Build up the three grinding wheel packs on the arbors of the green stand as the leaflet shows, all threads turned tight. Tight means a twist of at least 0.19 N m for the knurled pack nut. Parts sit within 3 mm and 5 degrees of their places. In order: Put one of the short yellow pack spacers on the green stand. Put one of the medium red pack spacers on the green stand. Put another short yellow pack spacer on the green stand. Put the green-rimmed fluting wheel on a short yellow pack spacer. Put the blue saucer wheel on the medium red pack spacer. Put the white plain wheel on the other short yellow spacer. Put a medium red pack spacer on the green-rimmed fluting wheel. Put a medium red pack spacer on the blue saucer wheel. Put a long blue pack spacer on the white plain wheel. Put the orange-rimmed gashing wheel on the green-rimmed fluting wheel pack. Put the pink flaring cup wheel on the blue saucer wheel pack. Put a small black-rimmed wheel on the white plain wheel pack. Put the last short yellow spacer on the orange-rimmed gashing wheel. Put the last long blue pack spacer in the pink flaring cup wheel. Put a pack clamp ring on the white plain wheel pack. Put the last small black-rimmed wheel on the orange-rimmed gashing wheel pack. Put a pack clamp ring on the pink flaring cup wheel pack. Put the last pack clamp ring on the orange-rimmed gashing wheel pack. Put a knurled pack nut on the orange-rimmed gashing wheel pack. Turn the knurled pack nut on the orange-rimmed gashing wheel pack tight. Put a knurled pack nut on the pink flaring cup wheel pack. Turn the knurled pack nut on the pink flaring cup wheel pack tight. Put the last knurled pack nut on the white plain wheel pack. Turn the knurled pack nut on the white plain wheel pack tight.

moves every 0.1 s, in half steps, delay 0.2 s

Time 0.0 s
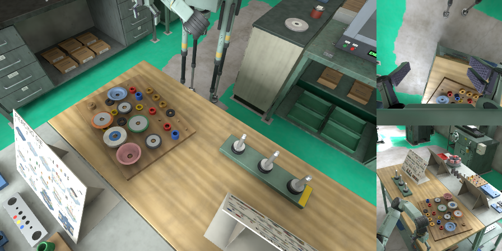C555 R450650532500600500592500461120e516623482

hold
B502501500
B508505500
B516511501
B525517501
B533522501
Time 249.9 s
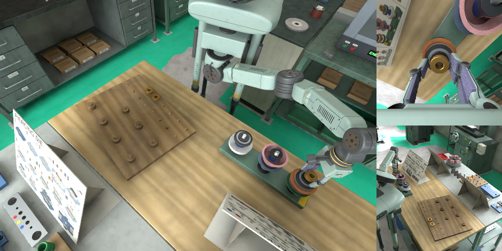C555 R618665318500600500495500600049e607636401

R500500500500394500500
R500500500500394500500
R500500500500396500500
R500500500500396500500
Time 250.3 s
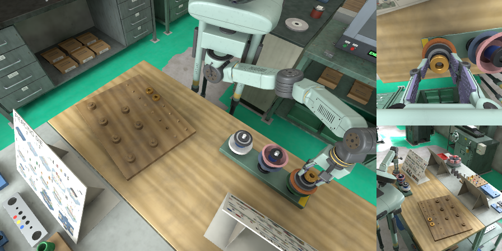C555 R618665318500600500425500566049e607635402

R500500500500396500500
R500500500500396500500
R500500500500396500500
R500500500500394500500
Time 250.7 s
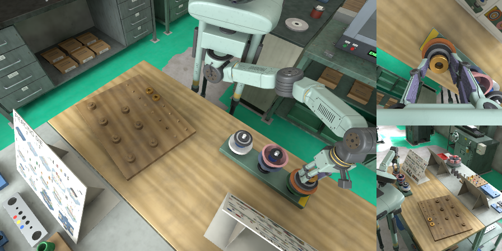C555 R618665318500600500400500493049e606634402

R500500500500394500500
R500500502500396500500
R500500502500396500500
R500500500500394500500
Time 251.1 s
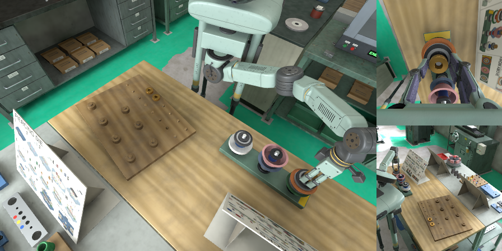C555 R617665318500600500435500424049e606633403

R500500498500396500500
R500500500502394500500
R500500500500392500500
R500500500500394500500
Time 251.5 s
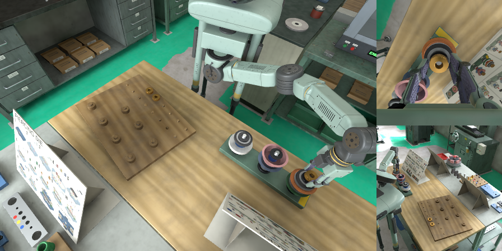C555 R618665318500600500518500402049e606631403

R502500500500394500500
R500500500500404500479
R500500500500430500500
R500498500500464500500
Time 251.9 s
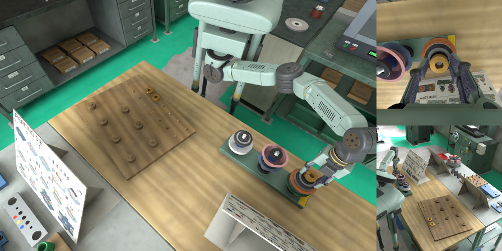C555 R618665318500600500582500443048e605629403

R500500500500492500500
R500500500500518500500
R500500500500556500500
R500500500500590500500
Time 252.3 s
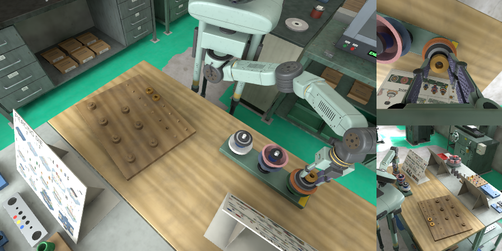C555 R618665318500600500593500464039e605629404

R500500500500606500500
R500500500500610500500
R500500500500608500500
R500500498500608500500
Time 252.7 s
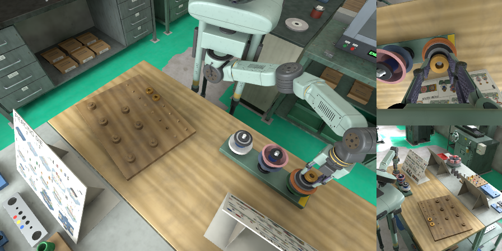C555 R617665318500600500559500419038e605630403

R500500498500610500500
R500500498500608500500
R500500498500610500500
R500500498500608500500
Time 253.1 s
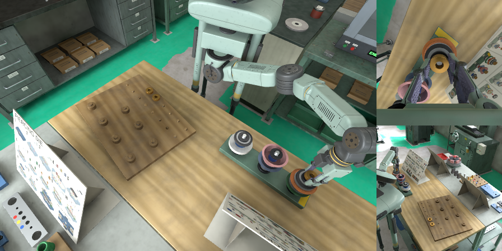C555 R617665318500600500482500402038e606632403

R500500498500608500500
R500500498500606500500
R500500498500610500500
R498500498500608500500
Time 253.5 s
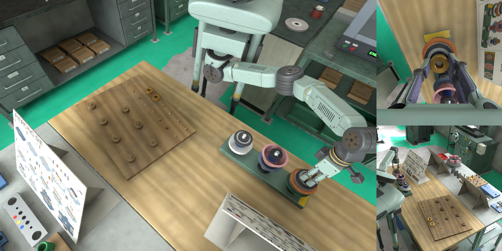C555 R618665318500600500416500445038e607633403

R498500498500608500500
R498500498500608500500
R498500498500608500500
R498500498500608500500
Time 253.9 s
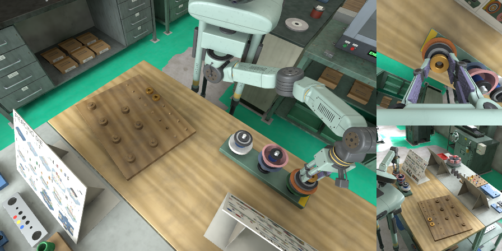C555 R618665318500600500403500523038e607634403

R498500498500610500500
R498500498500606500500
R498500498500608500500
R498500500500608500500
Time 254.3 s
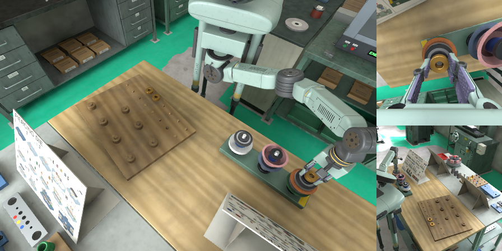C555 R618665318500600500459500591038e607636402

R498500500500608500500
R498500500500604500500
R498500500500594500500
R498500500500576500500
